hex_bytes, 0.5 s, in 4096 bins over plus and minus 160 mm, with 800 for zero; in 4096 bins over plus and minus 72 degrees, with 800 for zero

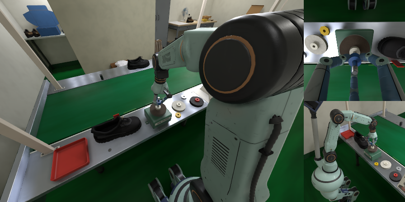R 42 444 444, -1 100 1, -100 -1 2, 25, tips 0 -20 146, 19 11 146, -17 9 146. Base. Camera 618, 0 70 71, 100 0 0

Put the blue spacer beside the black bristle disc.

7AC7052CE7C07387FFEDA80082D7F67D77EF7E38217F37E5800800800
